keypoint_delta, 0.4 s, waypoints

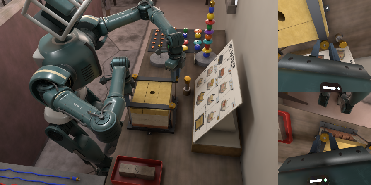R -126 797 815, 0 100 0, -28 0 96, 27. L 111 796 963, 1 100 -1, 61 0 79, 28. Base. Camera 955, -6 68 73, 100 9 0

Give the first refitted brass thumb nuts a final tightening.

R500500500488500506515500493 L500500500494500492506500508 B500500500
